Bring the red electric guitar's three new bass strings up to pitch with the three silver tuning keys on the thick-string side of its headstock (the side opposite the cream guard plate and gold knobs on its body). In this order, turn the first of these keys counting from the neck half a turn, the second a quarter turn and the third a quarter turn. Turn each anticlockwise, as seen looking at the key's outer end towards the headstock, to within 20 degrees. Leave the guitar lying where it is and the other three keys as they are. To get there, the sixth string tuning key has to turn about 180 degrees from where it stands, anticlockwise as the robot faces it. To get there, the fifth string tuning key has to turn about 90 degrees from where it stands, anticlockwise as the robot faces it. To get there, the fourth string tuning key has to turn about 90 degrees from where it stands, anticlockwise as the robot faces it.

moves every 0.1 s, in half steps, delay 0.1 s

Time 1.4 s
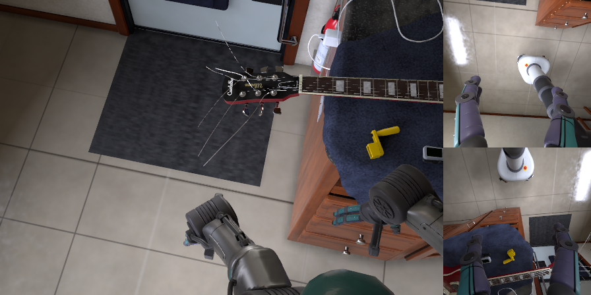C568 R558701302500600500402500520083t500450596i508549597m492549597e588648256 L495720297500600500598500479083t500550596i508451597m492451597e514642259

hold
L505500509504508500500t500496500i500504500m500504500
L511502523513522500500t500493500i500507500m500507500
L519508540526540501500t500490500i500510500m500510500
L524514556538556505500t500489500i500510500m500510500
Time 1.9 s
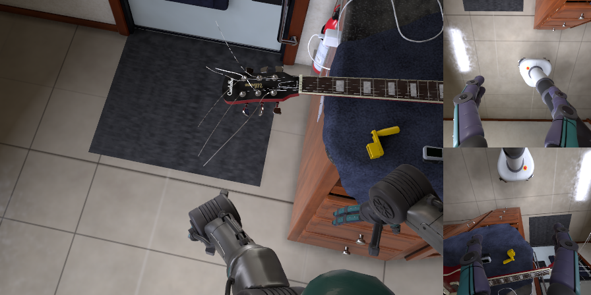C568 R558701302500600500402500520083t500450596i508549597m492549597e588648256 L496721301500600507595502468077t500545596i508456597m492456597e513642259

L529516565542564509500t500491500i500511500m500511500
L530518567544566514500t500493500i500511500m500511500
L530518567543564521500t500495500i500511500m500511500
L530520567543562525500t500495500i500511500m500511500
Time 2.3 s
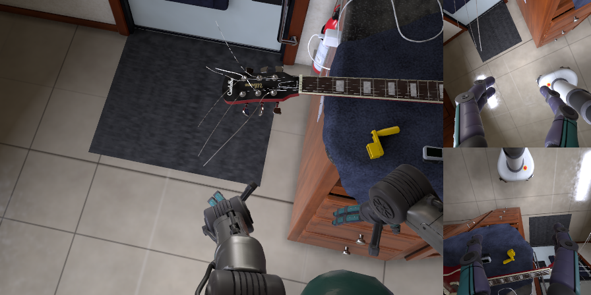C568 R557701302500600500402500520083t500450596i508549597m492549597e588648256 L503725315503593537569525432054t500534596i508469597m492469597e504641263

L531522566545558530500t500494500i500511500m500511500
L529522565546556533500t500493500i500512500m500512500
L529522565546552538500t500492500i500506500m500506500
L530522563546548542500t500492500i500506500m500506500
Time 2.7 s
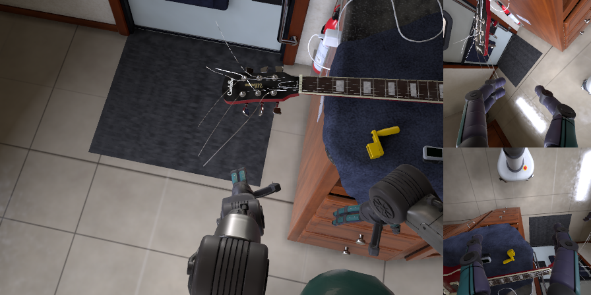C568 R557701302500600500402500520083t500450596i508549597m492549597e588648256 L509729330505576564525561425034t500527597i508482597m492482597e501647274

L531522561547546547500t500490500
L529522560547542549500t500494500
L530524558548536554500t500494500e562574532
L531524557547532555500t500496499i500504499m500504499e540578532
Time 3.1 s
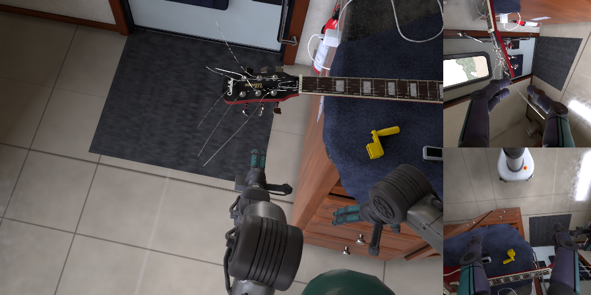C568 R558701302500600500402500520083t500450596i508549597m492549597e588648256 L515733342507555583483583447021t500518597i508486597m492486597e512660283

L531524557548528558500i500501500m500501500e517580535
L529524556547522560500e503584535
L525526550545516559500i500499500m500499500e503586526
L523524544542510556500e506586516
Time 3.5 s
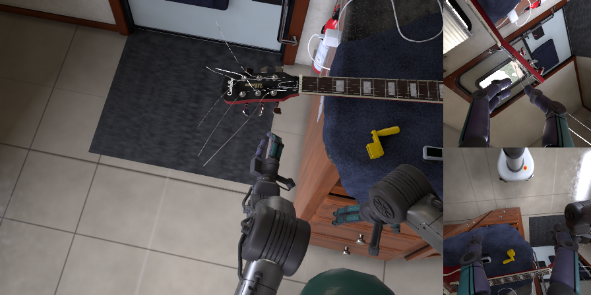C568 R557701302500600500402500520083t500450596i508549597m492549597e588648256 L522739357508522597434575488016t500514596i508488597m492488597e517677290

L521518534534506545500e506578510
L515514525524502534500
L508508515515502520500
L504502506507502508500
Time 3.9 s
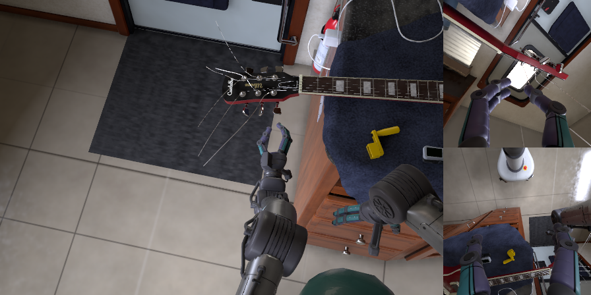C568 R558701302500600500402500520083t500450596i508549597m492549597e588648256 L526743364508502600415552506016t500514596i508487597m492487597e519694292

hold
hold
L501502498
R501510498e500510500 L500512500e500512500
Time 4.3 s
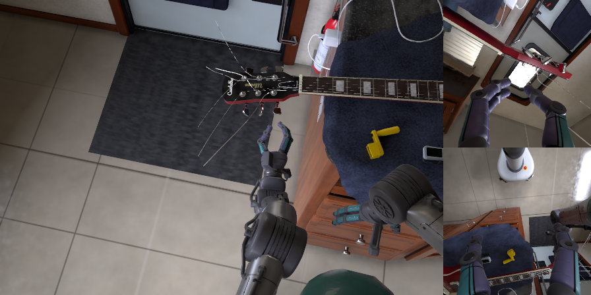C568 R558701302500600500402500520083t500450596i508549597m492549597e588648256 L527743364509500600414550508016t500514596i508487597m492487597e519696292

R500528500e500528500 L500526500e500526500
R500540500e500540500 L500538500e500538500
R500542500e500542500 L500542500e500542500
R501534498e501538498 L498536499e500536500
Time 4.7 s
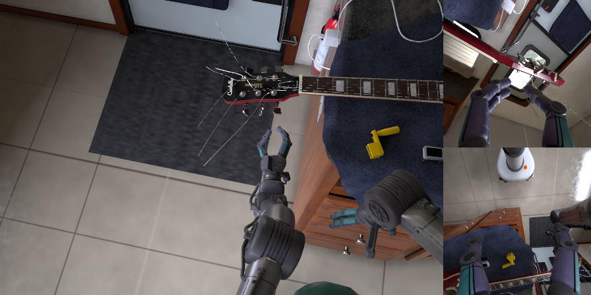C568 R558708302500600500402500520083t500450596i508549597m492549597e588654257 L527750364509500600414550508016t500514596i508487597m492487597e519701292

R499520497e501526498 L498520499
R498506499
L501500498
hold
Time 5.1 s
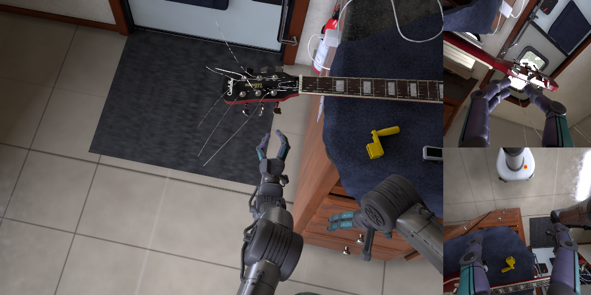C568 R557711302500600500402500520083t500450596i508549597m492549597e588659256 L526753364509500600414550508016t500514596i508487597m492487597e519706292

hold
hold
L501500503501498521500e494504504
L501500507503498546500
L502498510506500571500e500506500
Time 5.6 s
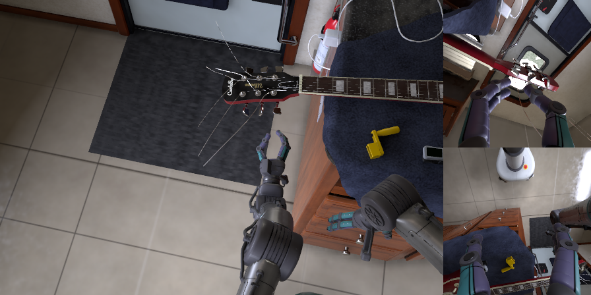C568 R557711302500600500402500520083t500450596i508549597m492549597e588659256 L527754364508500600411545507016t500514596i508487597m492487597e518706292

L503498512508502590500e498506499
L502498514507500596500e503510499
L502498514508500599500e506510496
L505498513508500599500e500512500
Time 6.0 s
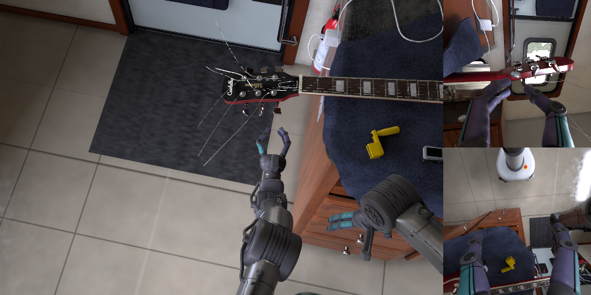C568 R557712302500600500402500520083t500450596i508549597m492549597e588659256 L527754367508500600402484508016t500514596i508487597m492487597e519708292

L503498512508500599500e501510498
L502500514508500599500
L504500515507502601500
L503498512507502601500
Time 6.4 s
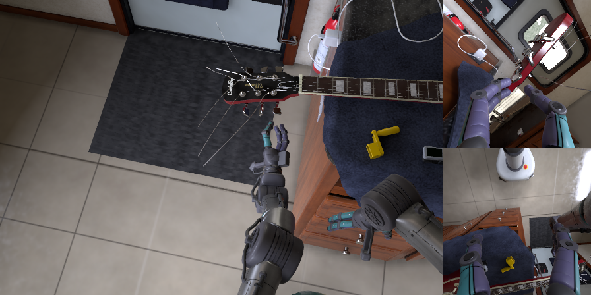C568 R557711302500600500402500520083t500450596i508549597m492549597e588659256 L528753370508500600439421505016t500514596i508487597m492487597e520711292

L501498512509500597500
L501500512507500579500e525532481
L498498513505500555500e526540477
L499494515504500529500e512542484
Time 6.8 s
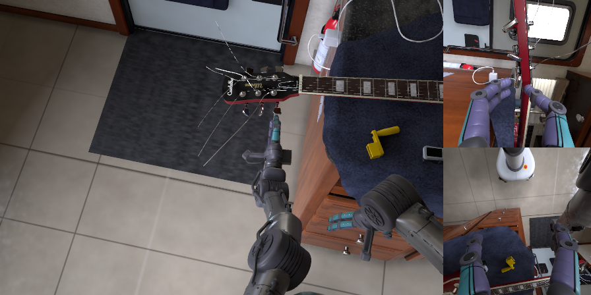C568 R557711302500600500402500520083t500450596i508549597m492549597e588659256 L528753373508501600498400501016t500514596i508487597m492487597e524716289

L503496517e495538491
L506498516e488534497
L505500513500500500500t500499500i500502500m500502500e486528498
L504502506t500496500i500505500m500505500e492518498
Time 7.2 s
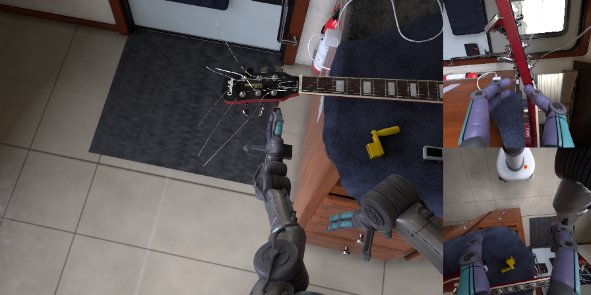C568 R557711302500600500402500520083t500450596i508549597m492549597e588659256 L528753377509500600517401499016t500514596i508487597m492487597e524724286

Li500505500m500505500e498506499
Lt500496500i500505500m500505500
Lt500496500i500505500m500505500
Lt500496500i500505500m500505500
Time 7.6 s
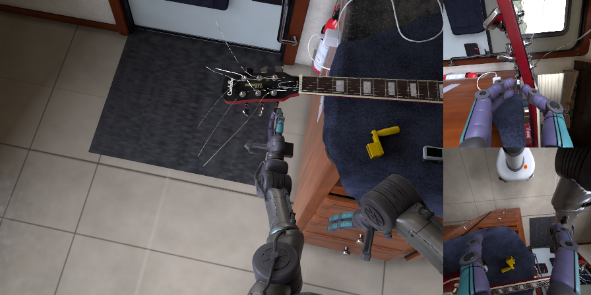C568 R557711302500600500402500520083t500450596i508549597m492549597e588659256 L529753378509500600517401499007t500510596i508492597m492492597e523727286

Lt500496501i500506500m500505500
Lt500494497i500506497m500505497
Lt500483489i500514491m500514492
Lt500474480i500522485m500521486
L500498500499500497500t500474478i500523484m500522485
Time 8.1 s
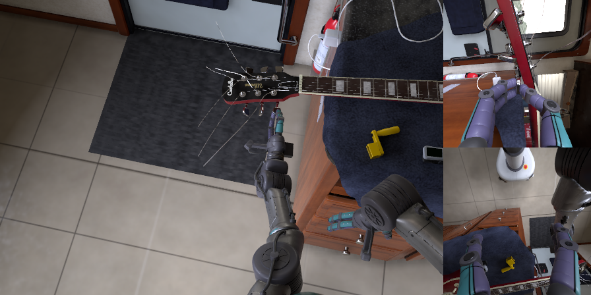C568 R557711302500600500402500520083t500450596i508549597m492549597e588659256 L529753378509500600517401499001t500507595i508495597m492495597e523727286

L498498499499500479500t500474479m500522485
L498500499497500454500
L498500499495500427500t500475480
L498500499492500405500
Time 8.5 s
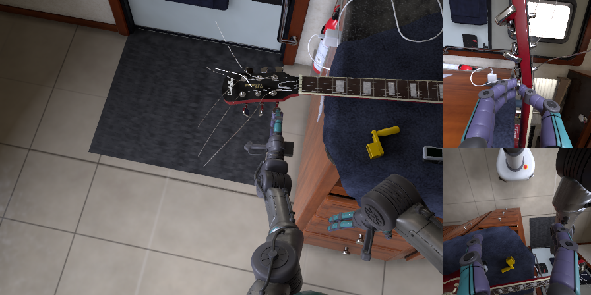C568 R558711302500600500402500520083t500450596i508549597m492549597e588659256 L529753378509500600493400501000t500506595i508495596m492495596e523726286

L498500499490500396500
L498500499491500394500
L498500499491498394500
R500500500 L498500499490498396500
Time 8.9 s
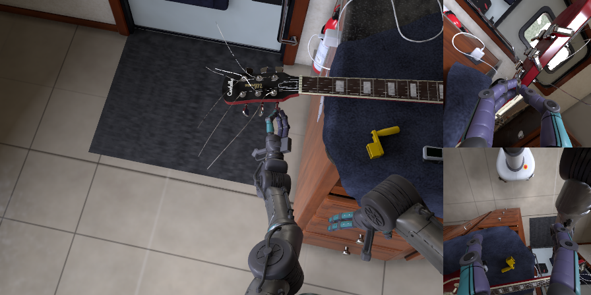C568 R557711302500600500402500520083t500450596i508549597m492549597e588659256 L529753378509500600425434506000t500506595i508495596m492495596e522725287

L499502497490500396500
L499502497491500394500
L500502500491500394500
L500502500491500394500
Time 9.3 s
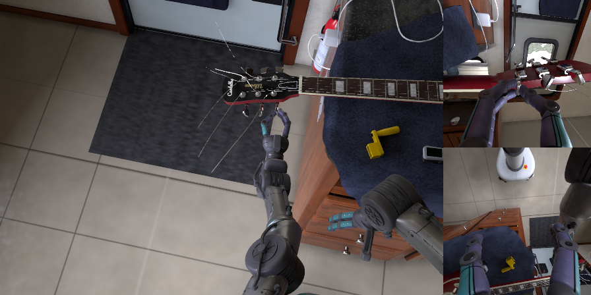C568 R557712302500600500402500520083t500450596i508549597m492549597e588659256 L529753378508500600401508508000t500507595i508495596m492495596e521723288

L501502498491500394500e498498499
L501502498490500396500
L504504497490500396500
L504502497491500398500
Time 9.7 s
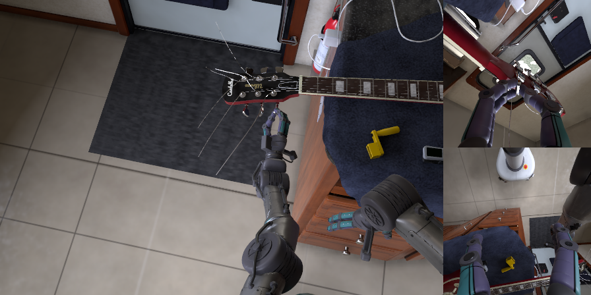C568 R557711302500600500402500520083t500450596i508549597m492549597e588659256 L528753378508500600436576505000t500506595i508496596m492495596e520722289

L503500499491500416500
L504502500493500439500
L505502498498500468500
L505500498499500488500
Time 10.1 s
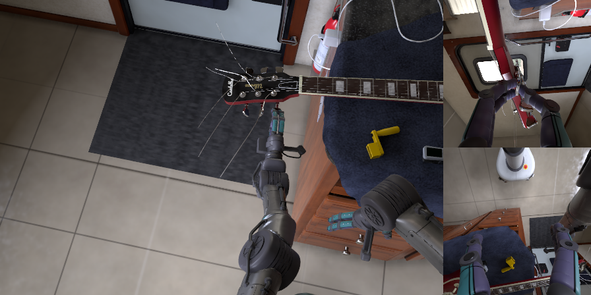C568 R557712302500600500402500520083t500450596i508549597m492549597e588659257 L528753378508501600486599501000t500506595i508495596m492495596e519721290

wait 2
Lt500480486i500517490m500518489
Lt500492496i500506497m500507497
Lt500501500i500499500m500500501
Lm500499500
hold
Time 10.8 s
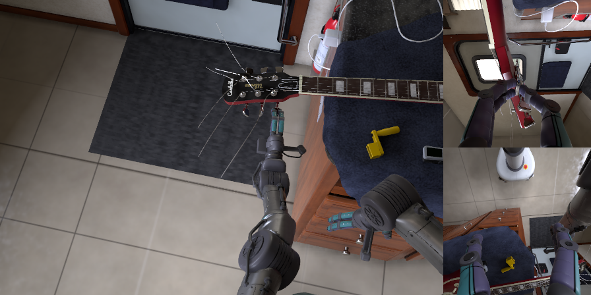C568 R557711302500600500402500520083t500450596i508549597m492549597e588659256 L528753378508501600489599500003t500508595i508494596m492494597e519720290

Lt500501500i500500499m500500499
Lt500503500i500498500m500498499
L500500500t500506500i500494500m500494499
Li500494500
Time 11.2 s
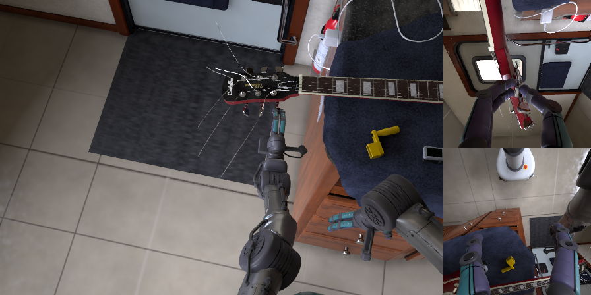C568 R558712302500600500402500520083t500450596i508549597m492549597e588659256 L529753378508501600488599500006t500509595i508492596m492492597e519720290

Lt500503501i500496500m500496500
L499498497
L502500487
L502500477500502504500
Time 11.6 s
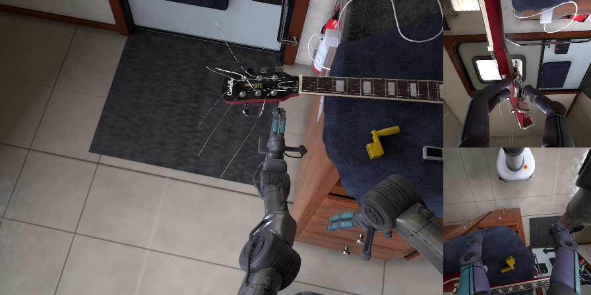C568 R557712302500600500402500520083t500450596i508549597m492549597e588659257 L529753378508501600488599500016t500514596i508487597m492487596e519720290

L498500472503502521500e517468497
L492500474505502540500e503468504
L487502485505500564500e492478507
L486504493507500583500e485488508
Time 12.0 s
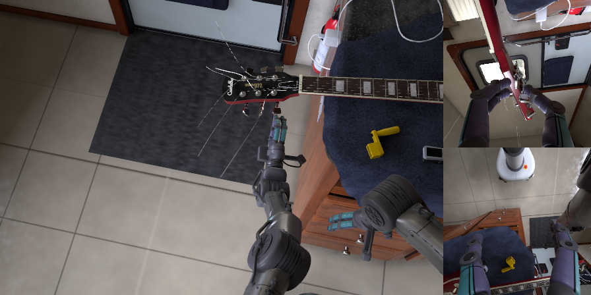C568 R558712302500600500402500520083t500450596i508549597m492549597e588659256 L528753372509500600473596502016t500514596i508487597m492487596e522714290

L484504497508500590500e480492510
L485502499507500592500e481496511
L484502501507500592500e494502504
L483502503509500593500e498506499
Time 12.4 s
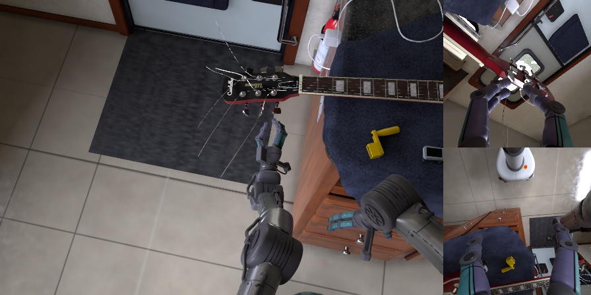C568 R557712302500600500402500520083t500450596i508549597m492549597e588659256 L525754372509501600420559506016t500514596i508487597m492487596e519712292

L485504504508500595500e499508497
L485504504506500589500e497508501
L489502504506500571500e497508501
L492500503505500549500
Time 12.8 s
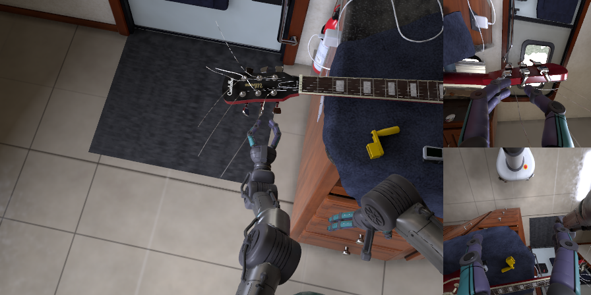C568 R557711302500600500402500520083t500450596i508549597m492549597e588659256 L522755372508501600401494508016t500514596i508487597m492487596e518714292

L496500500502500528500
L498500499499500511500
L498500499
L500500500500500500500
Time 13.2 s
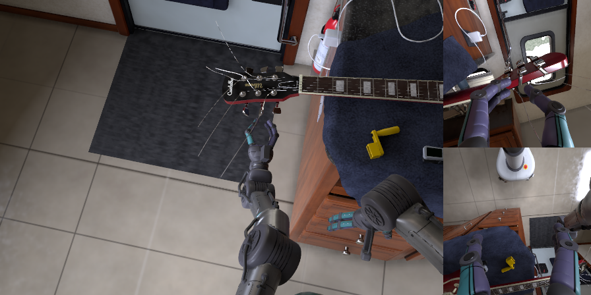C568 R557712302500600500402500520083t500450596i508549597m492549597e588659256 L520755373508501600405470508016t500514596i508487597m492487596e518715292

hold
hold
L497500512502500501500
L495500524502502501500
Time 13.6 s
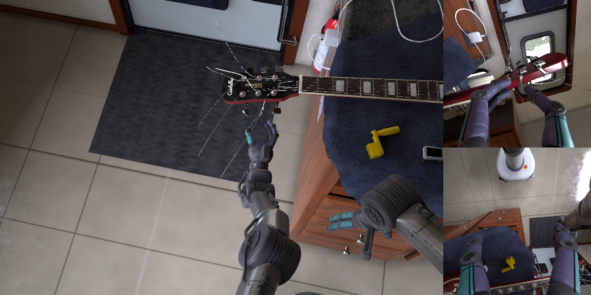C568 R558712302500600500402500520083t500450596i508549597m492549597e588659256 L520755373508501600405470508016t500514596i508487597m492487596e518715292

L495500529
L500498524t500498500i500501500m500501500
L500498513t500495500i500504500m500504500
Lt500495500
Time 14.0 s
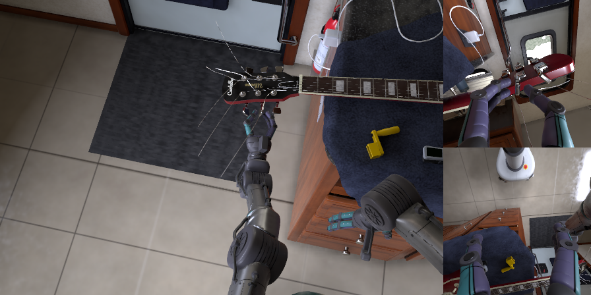C568 R557712302500600500402500520083t500450596i508549597m492549597e588659256 L520755379509500600405469509015t500513596i508487597m492487596e513720292

Lt500495500i500505500m500504500
Lt500495500i500505500m500504500
Lt500495500i500505500m500504500
Lt500499500i500505500m500504500
